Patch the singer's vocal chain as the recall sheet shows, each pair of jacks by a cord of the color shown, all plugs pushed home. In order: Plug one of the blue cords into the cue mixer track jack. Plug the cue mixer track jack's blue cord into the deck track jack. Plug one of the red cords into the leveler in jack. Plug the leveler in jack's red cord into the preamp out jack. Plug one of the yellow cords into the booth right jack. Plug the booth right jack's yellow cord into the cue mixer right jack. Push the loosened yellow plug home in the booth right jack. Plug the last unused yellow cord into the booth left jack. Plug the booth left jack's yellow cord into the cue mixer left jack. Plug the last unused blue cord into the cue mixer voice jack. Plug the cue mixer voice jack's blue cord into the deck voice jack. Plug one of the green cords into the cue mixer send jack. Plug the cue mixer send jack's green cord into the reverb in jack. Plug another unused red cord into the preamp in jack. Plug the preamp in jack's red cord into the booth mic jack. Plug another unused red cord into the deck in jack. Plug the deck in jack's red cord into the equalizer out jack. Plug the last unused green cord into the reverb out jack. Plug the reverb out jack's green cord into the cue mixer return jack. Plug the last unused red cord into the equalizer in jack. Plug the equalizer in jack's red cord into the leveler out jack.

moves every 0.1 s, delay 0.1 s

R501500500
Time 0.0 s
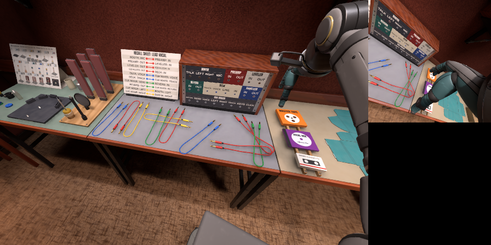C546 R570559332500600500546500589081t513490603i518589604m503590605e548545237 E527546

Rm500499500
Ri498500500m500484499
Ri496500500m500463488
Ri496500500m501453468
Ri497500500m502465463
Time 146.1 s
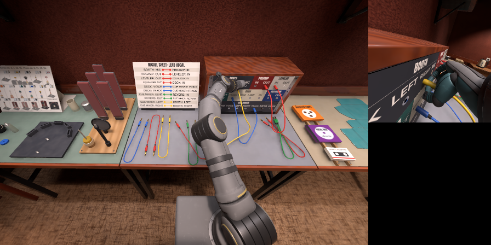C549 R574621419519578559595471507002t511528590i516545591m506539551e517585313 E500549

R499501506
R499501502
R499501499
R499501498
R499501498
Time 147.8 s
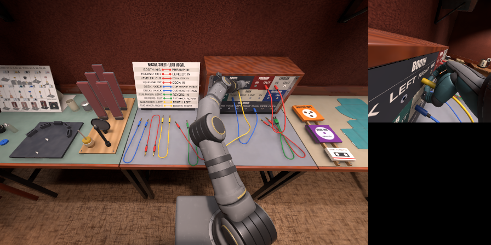C549 R574621416518578560595471508005t513526591i516548592m506539552e515584311 E500549

Rt500493499i498510499m500500503
Rt500495500i498512500m500498505
Rt500498500i499507500m499497509
Rm499497510
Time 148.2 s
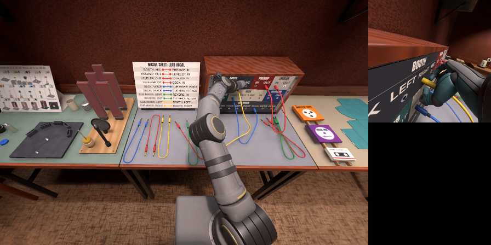C549 R574620416518578560595471508015t513520590i514556591m506539554e515583311 E500549

Ri500499500m499500511
Rm500501510
Rm500502510
Rt501500500m500503510
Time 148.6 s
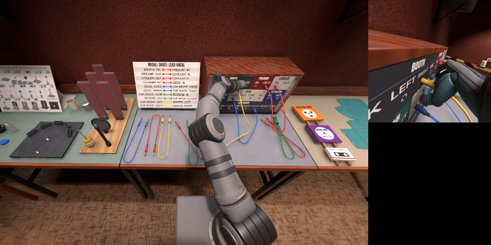C549 R573620416519578560595471508013t514521590i514558591m505534560e515583311 E500549

R504504503m500503509
R503502501
R503498497m499504508
R501493492
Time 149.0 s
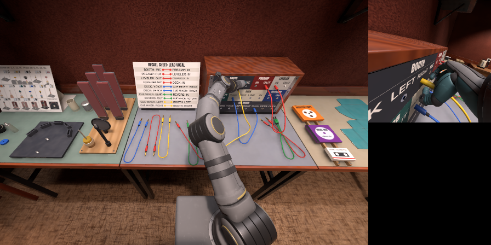C549 R573619416519578560595471508013t514521590i514558591m506535563e515583310 E500549

R499485483500498500500m499503506
R497476472499493501500m500502501
R496476459498486502500m500500497
R494484449496479502500m500499496
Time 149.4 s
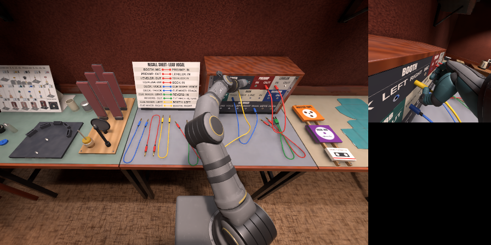C549 R572614410516578560595471512015t514521590i514558591m505539569e512577305 E500549

R491498446495474503500m500499496
R486511449494471503500
R484521455493470503500m500500498
R482527461493469502500m500499499
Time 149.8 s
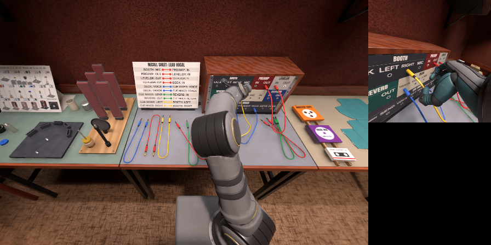C549 R568613393497582558588475540015t514521590i514558591m505538564e514559289 E500549

R482526466493470501500m500499499
R483523471494472501500m500499499
R484519474495473500500e549488478
R485518475495473500500
